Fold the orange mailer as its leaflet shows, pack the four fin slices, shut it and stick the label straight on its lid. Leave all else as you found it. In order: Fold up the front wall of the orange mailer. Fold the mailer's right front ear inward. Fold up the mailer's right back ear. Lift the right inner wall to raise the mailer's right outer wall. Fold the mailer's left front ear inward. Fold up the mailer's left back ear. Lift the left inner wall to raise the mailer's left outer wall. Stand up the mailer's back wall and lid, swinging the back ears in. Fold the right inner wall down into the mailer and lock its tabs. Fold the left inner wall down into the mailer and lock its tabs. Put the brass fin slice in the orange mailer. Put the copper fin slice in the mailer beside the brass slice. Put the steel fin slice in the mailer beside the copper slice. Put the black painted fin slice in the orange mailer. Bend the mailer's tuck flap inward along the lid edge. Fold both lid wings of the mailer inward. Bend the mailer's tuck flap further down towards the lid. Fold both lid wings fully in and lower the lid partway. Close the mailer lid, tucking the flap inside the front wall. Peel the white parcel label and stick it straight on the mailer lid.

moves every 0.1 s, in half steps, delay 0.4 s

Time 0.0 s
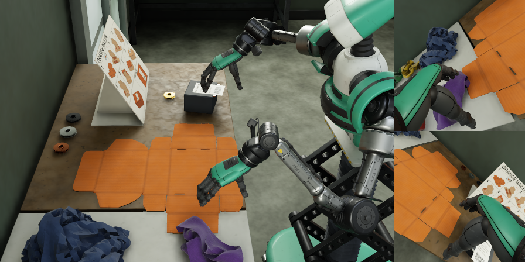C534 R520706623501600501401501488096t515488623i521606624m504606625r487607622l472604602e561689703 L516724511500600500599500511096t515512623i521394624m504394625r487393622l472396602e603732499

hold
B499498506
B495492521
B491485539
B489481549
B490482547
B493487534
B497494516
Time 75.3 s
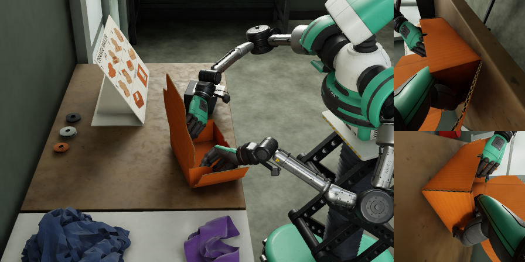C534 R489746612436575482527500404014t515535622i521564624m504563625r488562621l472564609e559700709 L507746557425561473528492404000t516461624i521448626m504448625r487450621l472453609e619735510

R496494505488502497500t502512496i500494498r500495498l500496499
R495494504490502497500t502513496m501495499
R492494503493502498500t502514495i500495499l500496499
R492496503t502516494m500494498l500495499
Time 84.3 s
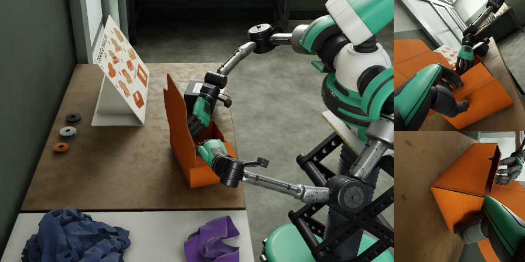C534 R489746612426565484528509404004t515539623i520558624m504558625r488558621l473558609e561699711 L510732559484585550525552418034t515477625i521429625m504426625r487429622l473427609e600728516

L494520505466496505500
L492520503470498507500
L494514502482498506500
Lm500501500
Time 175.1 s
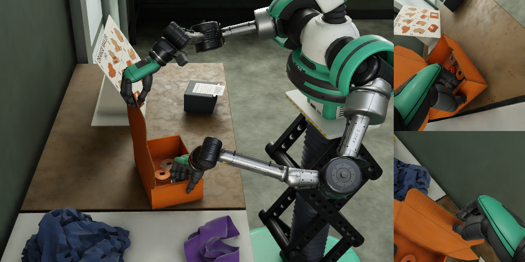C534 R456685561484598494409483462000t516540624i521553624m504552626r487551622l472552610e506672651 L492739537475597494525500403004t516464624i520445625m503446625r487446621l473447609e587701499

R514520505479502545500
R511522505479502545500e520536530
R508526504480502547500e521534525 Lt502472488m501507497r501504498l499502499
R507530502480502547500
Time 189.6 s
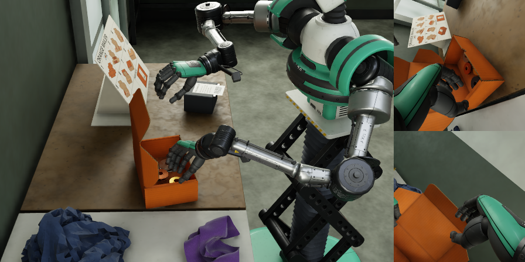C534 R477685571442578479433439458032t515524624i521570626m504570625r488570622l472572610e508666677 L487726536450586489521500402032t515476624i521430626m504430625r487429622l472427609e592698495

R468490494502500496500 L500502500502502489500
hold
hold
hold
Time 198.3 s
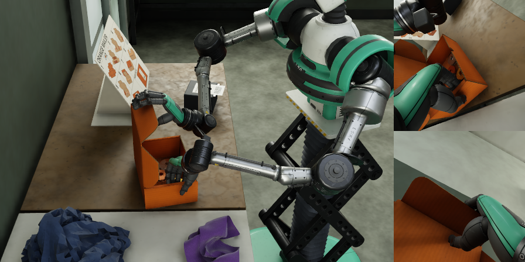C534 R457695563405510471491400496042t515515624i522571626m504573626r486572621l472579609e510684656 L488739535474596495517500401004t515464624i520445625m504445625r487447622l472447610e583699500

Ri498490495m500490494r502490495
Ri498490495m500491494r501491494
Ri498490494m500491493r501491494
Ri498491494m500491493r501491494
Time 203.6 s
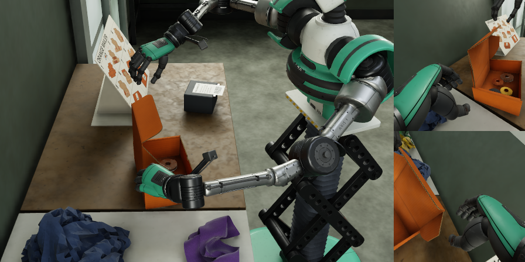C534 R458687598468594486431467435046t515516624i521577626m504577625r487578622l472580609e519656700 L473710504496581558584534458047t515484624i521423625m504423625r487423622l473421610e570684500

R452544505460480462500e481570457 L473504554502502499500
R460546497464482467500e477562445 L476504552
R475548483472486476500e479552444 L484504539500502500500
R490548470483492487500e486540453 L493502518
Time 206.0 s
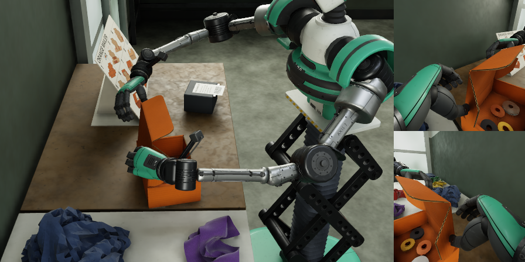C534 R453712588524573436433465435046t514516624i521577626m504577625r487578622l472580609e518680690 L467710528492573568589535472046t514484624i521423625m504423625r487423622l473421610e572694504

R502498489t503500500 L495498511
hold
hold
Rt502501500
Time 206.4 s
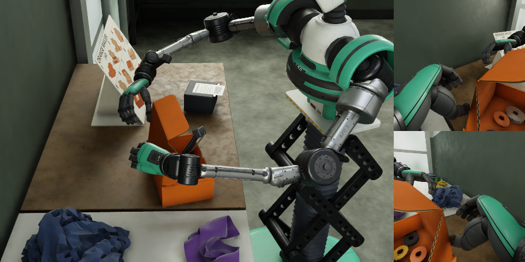C534 R456713584525573436433465435046t514516625i521577626m504577625r487578622l472580609e518680690 L468710533492573568589535472046t515484624i521423625m504423625r487423622l473421610e574697505

Lt499500500
R498498501t502498500i500502500m500502500r500502500l500501500 L500500497t499503500i500497500m500498500r500497500l500497500
R487496512504504502500t502491500i500508500m500508500r500507500l500506500 L496496481494498499500t499508500i500492500m500492500r500492500l500492500
R472492526511508505500t501484500i500513500m500513500r500512500l500512499 L490492463487492499500t499514500i500487500m500487500r500487500l500490499
R472486536521512509500t499484500i500512500m500512500r500512500l500511498 L496486454479486498500t500513500i500488500m500488500r500488500l500492498
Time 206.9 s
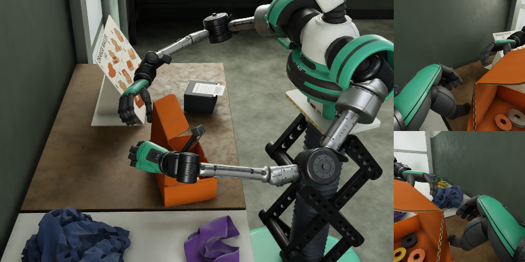C534 R456712583525573436433465435046t516517624i521577626m504577625r487578622l472580609e517680690 L468710534492573568589535472046t516484624i521423625m504423625r487423622l473421610e574697505

R481482539529516513500t498492500e498438528 L506482454470480497500t500508500i500493500l500495498
R496476542537522517500m500503500 L521474450459474495500l500496499
R507470547544526520500t499501500 L529470449452470495500l500497499
R513470545543530525500l500501500 L533470454450468499500
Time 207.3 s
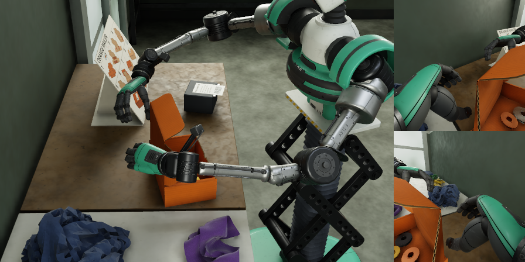C534 R452712587521577439431467435067t517505625i521587626m504587625r487588622l472590609e517678690 L466709529490577563590533473066t515494624i521412625m504412625r487412622l473411609e573695504

R511474539537530530500 L532474462454470504500
R513484525522524536500 L526484478463476517500
R514492509508518539500 L519492496472482530500l499497499
R519496499499514543500 L517496510478486538500
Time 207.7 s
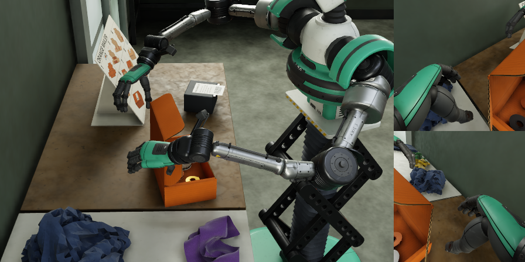C534 R451707597502592461425476439076t515501625i521592626m504592625r487593622l472594608e518664697 L470705517483592535595524483076t515499624i521408625m504408625r487407622l473407608e581690495

R521496495496512545500 L516496515480488540500
R521498495495512544500 L515498517481488539500
R518498494495512544500 L512498516482488540500
R517500493495512544500 L512500516481490541500
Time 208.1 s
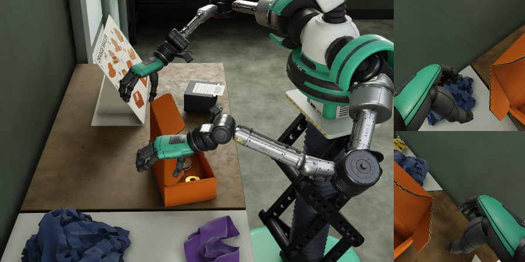C534 R453704602473593476423464448076t515501624i521592626m504592625r487593622l472593608e522660702 L474702513464593507593537492076t515499624i521408625m504408625r487407622l473408608e592689489

R517500493495510544500 L513502515481490541500
R515500494497510540500e496530488 L511502512483490535500
R514500495496508532500e495522486 L508502507487490527500
R508500497497504520500 L502502503492494516500
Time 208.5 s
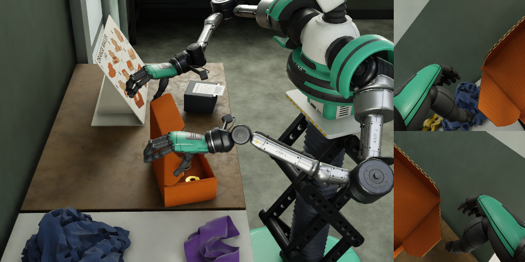C534 R457703600443579477434439455076t515501624i521592626m504592625r487593622l472593608e524667704 L477701516438578492578562494076t515499624i521408625m504408625r487407622l473406608e603696491

hold
hold
hold
R504500495500500503500 L501500509500500503500
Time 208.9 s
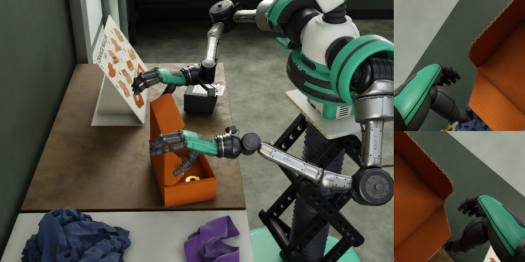C534 R459702599423561479450423461076t515501624i521592626m504592625r487593622l472593608e524673701 L478700517422560480562578491076t515499624i521408625m504408625r487407622l473406608e610710502

R509500489 L503500518499500506500
R515502487500500503500 L508500521
R519500486 L512502523
R523502483 L514502527e507508510
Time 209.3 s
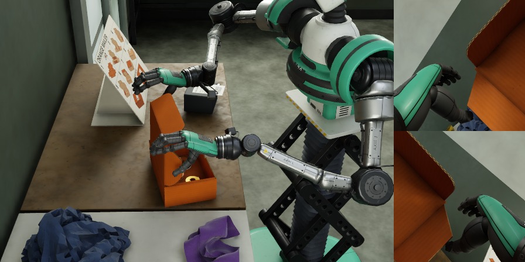C534 R459702599422559479451422461076t515501624i521592626m504592625r487593622l472593608e524674701 L478700517422559479561578491076t515499624i521408625m504408625r487407622l473406608e611712504

R521502482 L511502529e505510511
R517502480 L510500530t501499500e501510514
R516500478 L505500531e500512517
R515500477t501501500 L502502530t502499500e497512520
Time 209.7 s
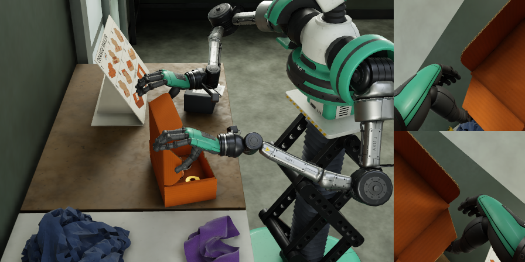C534 R462702596421558479452421461076t514501624i521592626m504592625r487593622l472593608e523676699 L480700522420557479559580490076t514499624i521408625m504408625r487407622l473406608e612715508

R515500477 L500502530e495512521
R511500477t502501500 L498502528e491510519
R508500477 L496500528
R505502479 L495500524t503499500
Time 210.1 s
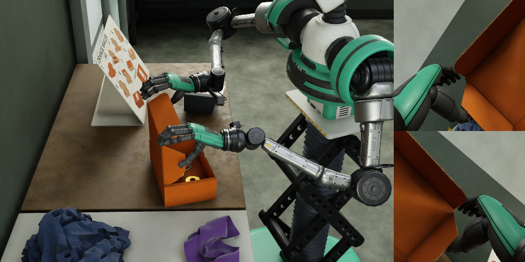C534 R466703592421558479452421461076t514501624i521592626m504592625r487593622l472593608e521678696 L482700528420557479559580490076t514499624i521408625m504408625r487407622l473406608e613717511

R503500483 L494500519
R501500492 L495500511t503499501
Ri500501499
Rt503501500
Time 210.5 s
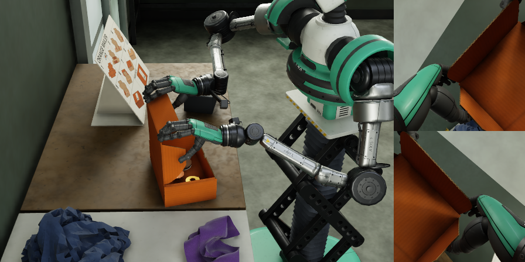C534 R468703587421558479452421461076t514501624i521592626m504592625r487593622l472593608e519680692 L481701534420557479559580490076t514499624i521408625m504408625r487407622l473406608e611719515

hold
hold
Ri500500501 Le497486475
Le492470451
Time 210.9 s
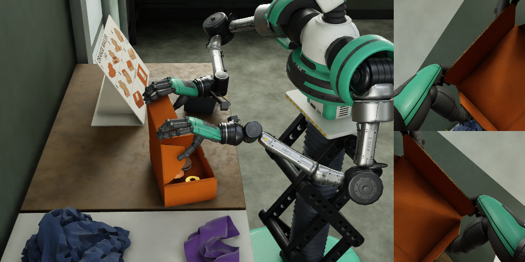C534 R468703585421558479452421461076t514501624i521592625m504592625r487593622l472593608e518681690 L481701536420557479560580490076t515499625i521408625m504408625r487407622l473406608e610720516

Lt503499500e489460441
Rt502501501i500499500 Le486456441
R504502499498500504500 L504502502500498503500e494464455
R515512504495500514500 L514508505496498515500e519498496
R526520508492502523500 L526516508493500525500
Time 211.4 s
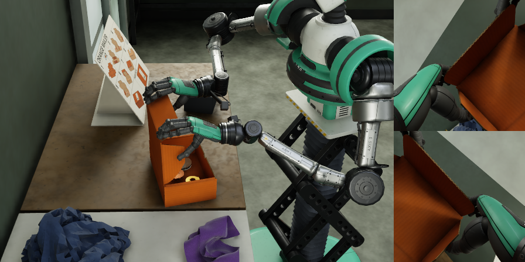C534 R468703585421558479452421461077t515501624i521593626m504592625r487593622l472593608e518681690 L481701536420557479559580490076t515499625i521408625m504408625r487407622l473406608e609717511

R533524511491502529500t502500500 L533522511491500529500t501499499
R534524510492500530500t501503500i500498500m500499500r500495500l500496501 L534522510491500531500
R533526508491500529500t500508501i500495501m500498500e507524490 L532526506491500529500
R532528506492500526500t500511501i500492501m500497500 L530530508492500523500
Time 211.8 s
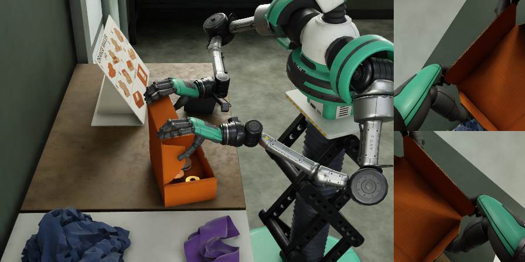C534 R469704585419554478456419462076t515501625i521592626m504592625r487593622l472593608e519682690 L482701536418553478556582490076t516499625i521408625m504408625r487407622l473406608e609711504

R529530506495500524500t501507501i500493501 L528530507494498522500t502500501
R528532507496500518500t502503500r500499500 L525530507494500519500
R526532508496500515500t502499500i500495500r500498500l499502499 L525528507495500516500i500502500
R524530509495500511500t502497500i500497500 L524526505497500512500
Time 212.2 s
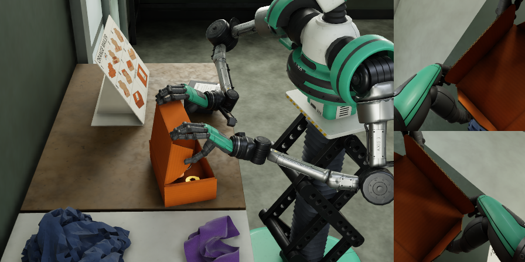C534 R476707588409535476474409467075t514503625i521595625m504592625r487589622l473588610e521688689 L489705538409533476537592485076t515498624i521407625m504408625r487407622l473406608e621720516

R523530508499500508500t502496500i500498500m500501500 L524526505499500508500
R520526507499500506500t502496499i500499500 L520524503498500507500t501499500
R511516505t501497499 L511514502
Rt501498500
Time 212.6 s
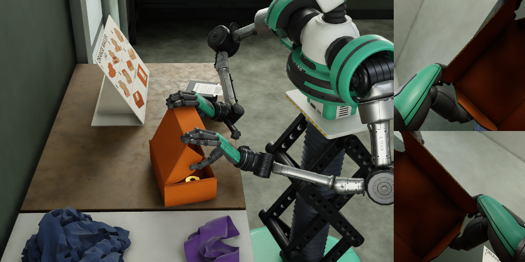C534 R482712589405520474488405471067t513509625i521591626m504589625r487587622l473585610e523693687 L494710539405519475524595481076t515499624i521408625m504408625r487407622l473406608e624718513

R500502500500500500500t501498500i500498500
Ri500498500
hold
L500500500
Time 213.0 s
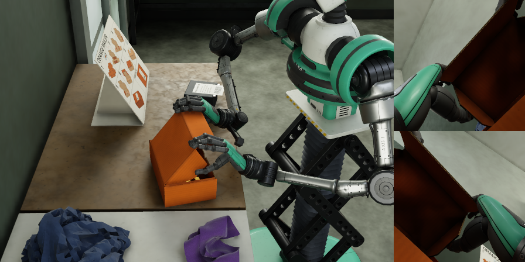C534 R486717590405516474492404472073t514504625i521593625m504590625r487586622l473584611e525696686 L498714540404513474519596479076t515499624i521408625m504408625r487407622l473406608e625717512

R500500500
R493496515t502498500i500500501m500503500r500503500l500505498 L500502497
R486490535t502492500i500503501m500510500r500510500l500511496 L501502494
R480482544502500493500t501487499i500510500m500515500r500515500l499517493 L501502494
R478474541504500482500i500508500m500512500r500516500l499515494 L500502497
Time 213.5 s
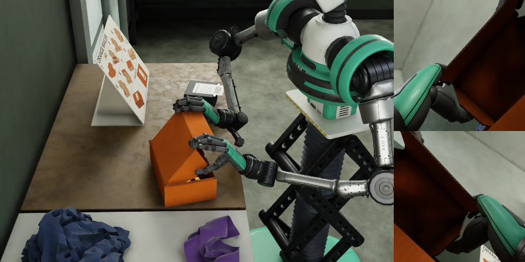C534 R486717590405516474492404472075t513502624i521594625m504590625r487586622l473584611e525696686 L498714540404513474519596479076t515499624i521408625m504408625r487407622l473406608e625717512

R477464529510500466500t500494499i500507499e505444554 Lt500500501i500501501
R476456518515500449500r500505499l499507497e505434554
R475454513516498441500l499504498e507428550 Li500503501
R477454512517498438500e506426542 Lt500498500i500503500m500501500r500503500l500503501
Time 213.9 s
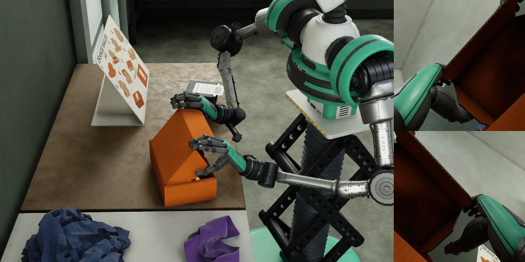C534 R483715596405518474490405471091t515493624i521599626m504600626r487596622l474592608e526692692 L498715539404513474519596480076t515498624i521407625m504408625r487407622l473406608e626716511

R481454504517500438500 Lt500490500i500507501m500503500r500505500l500504501
R486456495517502438500l500501499 Lt501480500i500511501m500506500
R495458479517506438500 Lt501479499i500513501m500506500
R508458457518512437500 Lt501492500i500507501m500502500
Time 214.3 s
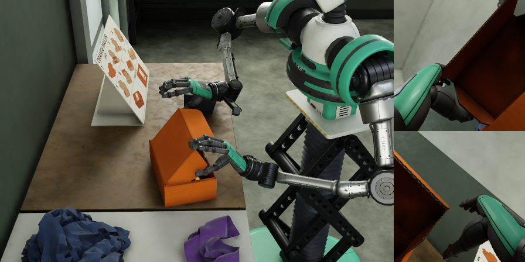C534 R478708601416550477460416463096t515488623i521604625m504606626r487606621l472602604e527679703 L498715539404513474519596480077t515499625i521406625m504408625r487407622l473406608e626716511

R518458440520516436500e423468398 Lt501495498i500510499m500508499r500506500l499502499
R522460435522516435500e427462380 Lt501500499m500508500r500512500l499508499
R524468431520516436500e441466375 Lt501501499r500511500l499509499
R528484423519516434500 Li500505500m500505500r500509500l500508499
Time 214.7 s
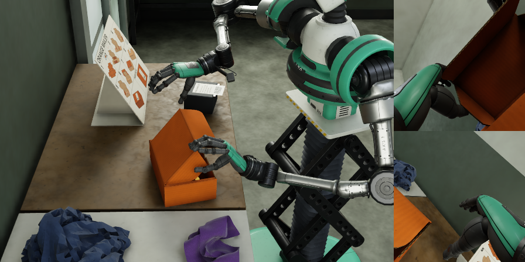C534 R476700601446583486428446457096t515488623i521604625m504606626r487606621l472602604e524668704 L498715539404513474519596479054t515482625i521413626m504413625r487412622l473414610e626716511

R532506415516516437500 Lt501502500m500502500l500504500
R535534405514514441500 Lt501502501i501503500
R532548412509512451500 Lt501502501i501502500
R524544431506510464500 Lt501502500
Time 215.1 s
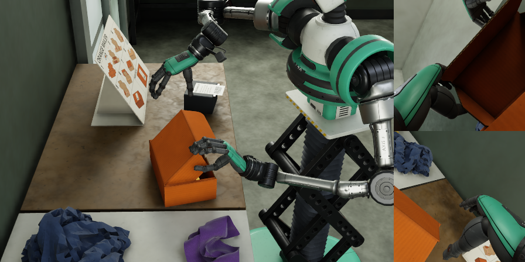C534 R481693588488599502408490462096t515488623i521604625m504606626r487606621l473601604e509661681 L498715538404513474519596480044t514480624i520420625m504421625r487422622l473421609e625716511

R514528458503508478500 Li500501500
R507512482 Lt501501500
L501500502
hold
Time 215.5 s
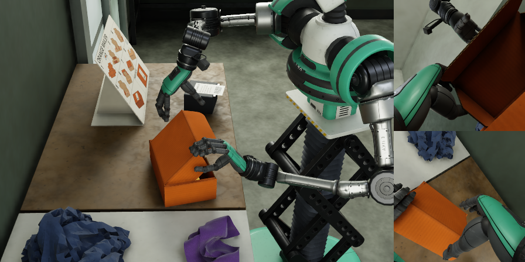C534 R489698569532594511410533473096t515488623i521604625m504606626r487606621l473601604e504662654 L498715538404513474519596480046t514483624i521421625m504423625r487427622l473425609e626716511

Lt501500500
hold
hold
hold
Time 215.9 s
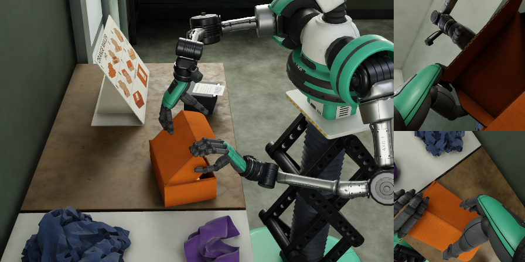C534 R491701564541590511413543477096t515488623i521604625m504606626r487606621l473601604e505664647 L498715538404513474519596480048t514485624i521420625m504423625r487427622l473425609e626716511

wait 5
R503514500500500503500 Lt501501500i500501500m500499500
R504530502499500506500 L502498499t501502500i500499500m500497500r500496500l500496500
R507538502498500507500e499512513 L500498497t501503500i500498500m500495500r500492500l500494500
R507538502498500507500 L500498497t501503500i500498500r500491500l500494500
R507538502498500507500 L500498497m500497500l500495500
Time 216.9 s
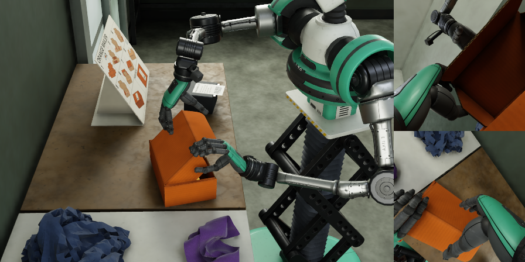C534 R491701564541591511413542477096t515488623i521604625m504606626r487606621l473601604e505664647 L498715538404513474519596480048t514485624i521420625m504423625r487427622l473425609e626716511

R507534502 L502498493l500496500
R503520500500500503500 L506494478
L509486459502498499500
L508482450506498491500
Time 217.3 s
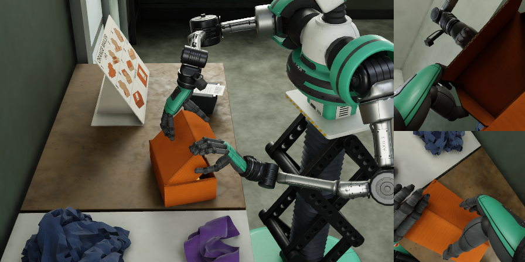C534 R492708564537592510411538476096t515488623i521604625m504606626r487606621l473601604e505666649 L498715538404513474519596479054t515487624i521418625m504419625r487420622l473419609e626716511

Ri500502499 L504478455511496482500e530486493
L500478470514494475500e532502516
Ri501503499 L497482485516494471500e527520540
L496482491515494469500
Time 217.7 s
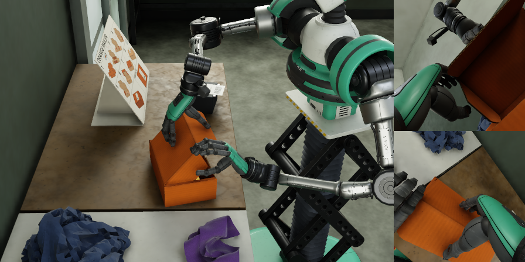C534 R493713564535593509410536476096t515488623i521604625m504606626r487606621l473601604e505668650 L499713533404514474519596480056t515488624i521417625m504418625r487417622l473416609e627714508

Ri501504499 L495480489516496471500
Ri500502499 L493480490516496471500e482484469
Ri499500500 L492482489516494468500
L491484487518494464500
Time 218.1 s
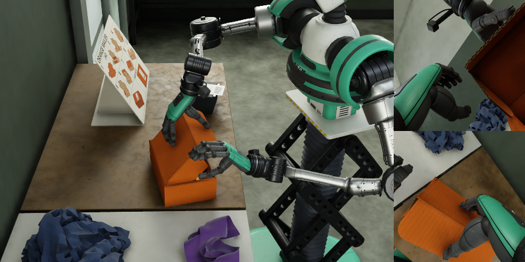C534 R493713564535593510410536476096t515488623i521604625m504606626r487606621l473601604e505668650 L499710526409533473536593490056t515488624i521418625m504418625r487417622l473415609e633714510

L488480484523492456500
L486478481527492448500
L486478481527496443500
Rm501500499 L487482479523504443500
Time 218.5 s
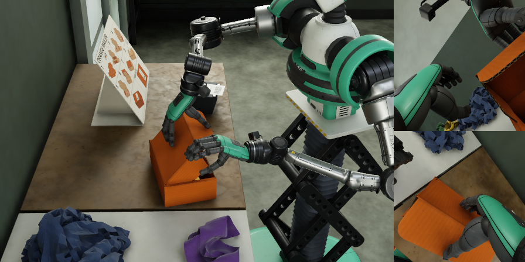C534 R493713564535593510410536476096t515488623i521607624m504607625r487606621l473601604e505668650 L498707524420554475556583501056t515488624i521418625m504418625r487417622l473415609e630712506

L493490478512524452500
L501500474503544460500
L504506472499554468500
Rm499500500 L504508472497556472500
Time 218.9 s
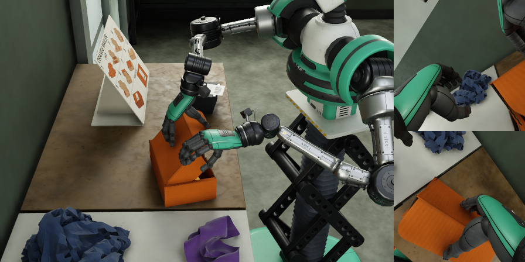C534 R493713564535593510410536476096t515487623i521606624m504607625r487606621l473601604e505668650 L496704520446582483581557516056t515488624i521418625m504418625r487417622l473415609e615701493

Rt500501500m499500501 L502508472498556474500
L498508474498556474500
Rm500499501 L499510478497556475500
L503508480495554476500
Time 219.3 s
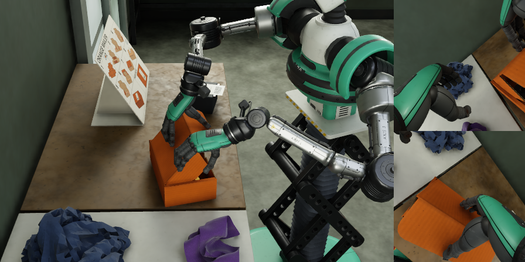C534 R493713564535593510410536476096t515487623i521606624m505607624r487606621l473601604e505668650 L497704516471596495596528493056t515488624i521418625m504418625r487417622l473415609e610688485

L503506483497544482500
L502504489498530487500
Rm500499500 L501502494500514493500
hold
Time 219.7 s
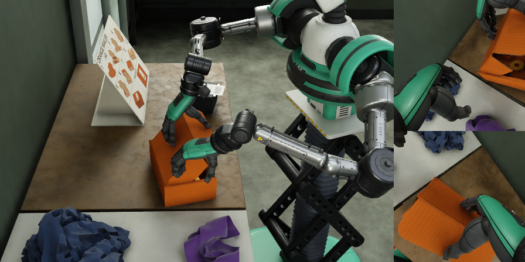C534 R493713564535593510410536476096t515488623i521606624m504607625r487606621l473601604e505668650 L497706510490599500589509455056t515488624i521418625m504418625r487417622l473415609e602684484

Rm500498500
hold
hold
Rt501502500
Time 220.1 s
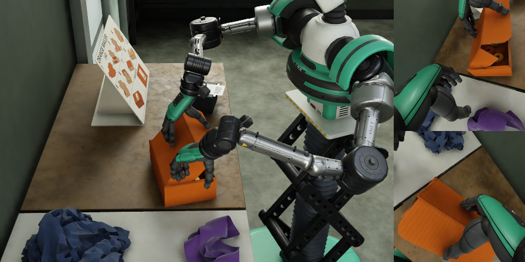C534 R493713564535593510410536476096t515488623i521606624m504607625r487606621l473601604e505668650 L498707507500600500576500435056t515488624i521418625m504418625r487417622l473415609e594684486

hold
Rt501503500
Rt500503500
hold
Rt499509503i500497501m500497500r500496500l500497502
R497500500498500501500t499507502i500491501m500491500r500490500l500492504
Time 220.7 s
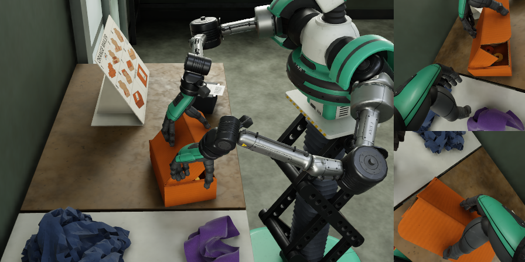C534 R493713564535593510410536476096t516489623i521606624m504606625r487606621l473601604e505668650 L498707507500600500576500435056t515488624i521418625m504418625r487417622l473415609e594684486

R494502499498500504500i500489501m500487500r500487500l500490505
R498508501497500512500t500501500i501487500m500487500r500487500l500490504
R506514501494500519500i501487500m500487500r500489500l500497501
R508516501492500523500t500507501i500498501m500500501r500498500l500501500
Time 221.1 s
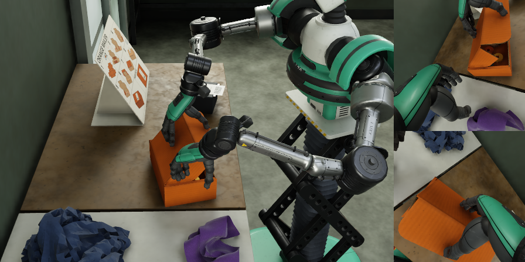C534 R493713564535593510410536476096t516492623i521606624m504605625r487605621l473601604e505668650 L498707507500600500576500435056t515488624i521418625m504418625r487417622l473415609e594684486

R510516503494500522500t500510502i500502501
R507518502494500522500t500513501i500499500m500501500r500501500l500501500
R506516501494500522500t500509500i500495500m500496499r500498500l500498501
R504516502494500519500
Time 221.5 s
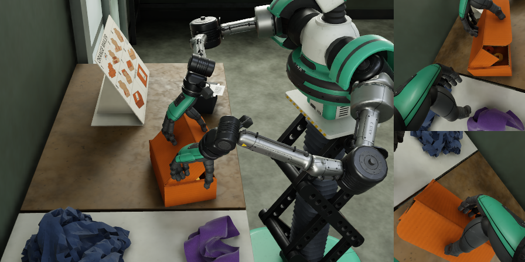C534 R492714564527596507407528475081t515495624i521590625m504591625r487589621l472590609e505669652 L498707507500600500576500435056t515488624i521418625m504418625r487417622l473415609e594684486

R504516502494500519500i500496500m500497500r500498500
R504518502494500519500t501506500i500495500m500497500r500497500l500498500
R506518501495500521500e501502504
R506518501495500521500
